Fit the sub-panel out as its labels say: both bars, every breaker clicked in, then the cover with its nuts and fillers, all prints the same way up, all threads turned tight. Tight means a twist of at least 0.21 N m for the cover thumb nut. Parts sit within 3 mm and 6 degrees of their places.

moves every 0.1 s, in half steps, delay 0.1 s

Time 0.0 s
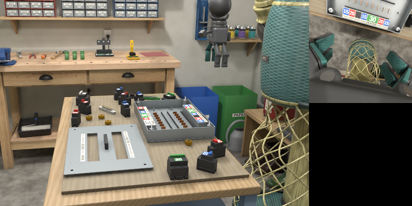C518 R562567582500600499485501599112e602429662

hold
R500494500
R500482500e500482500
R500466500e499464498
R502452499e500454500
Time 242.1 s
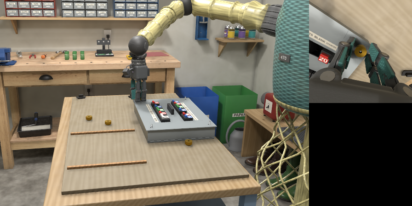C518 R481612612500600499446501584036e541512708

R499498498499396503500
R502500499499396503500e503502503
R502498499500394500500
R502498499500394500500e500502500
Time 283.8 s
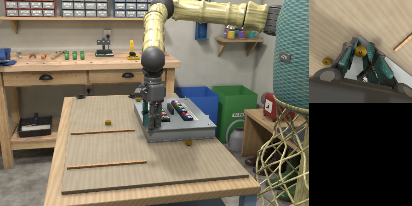C518 R496612532499600499453501588024e508515646

R500500500500564500500
R500500500500564500500e500498500
R500500500500564500500
R500500500500564500500e500502500
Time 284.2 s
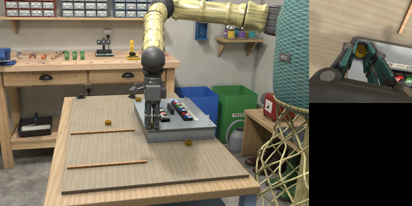C518 R496612532499600499499501600024e508515646

R500500500500498500500
R500500500500472500505
hold
hold
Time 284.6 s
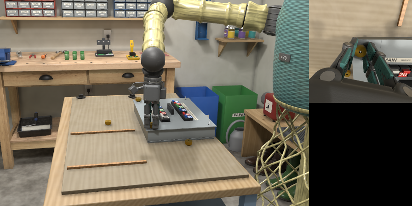C518 R496612532499600499510501599024e508514645

hold
R500500500500500500520
hold
hold
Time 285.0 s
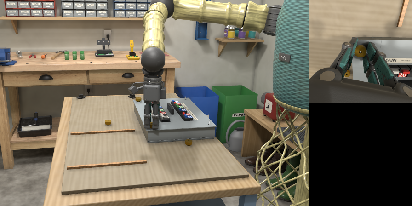C518 R496612532499600499509501600034e508514645

hold
hold
R502494499
R502486499
R497472503500496500500
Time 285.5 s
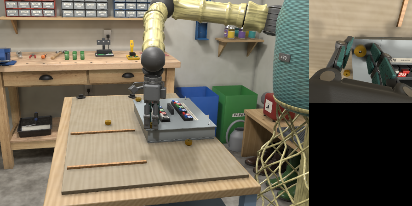C518 R496611532499600499509501600044e508514645

R492460507500490500500e505484513
R481464517500478500500e507492525
R465480529500464500500e507496527
R446492546502448499500e509504539
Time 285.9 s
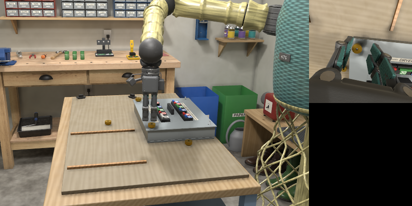C518 R494604534499600498501502600044e509511649

R432496559502434499500e512508547
R425500566500424500500e513506544
R424502568500422500500e513510544
R424500568501420502500e512512542
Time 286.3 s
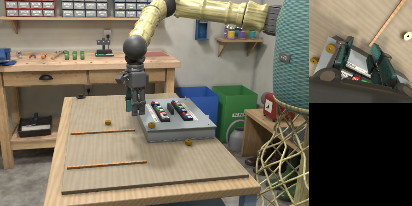C518 R480604546500600499456501590044e511512657

R424500568501420502500e513508538
R422500569501420502500e510510530
R425498566501424502500e508512525
R433500557501432502500e506508517
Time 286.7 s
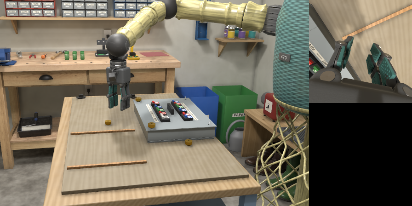C518 R462604563501600499410501544044e514515666

R450510545501446502500e504510511
R465522529501462502500e503512508
R481538517501478502500e497522499
R492542507501490502500
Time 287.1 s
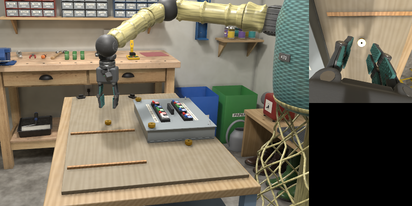C518 R451607572500600499400500509044e515517669

R498530501
R502514499
hold
R502500499
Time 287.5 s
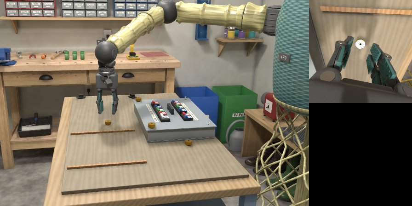C518 R451613573500600500400500507044e515520668

hold
hold
R501504497
R501510497502498499500
R500526500502496499500
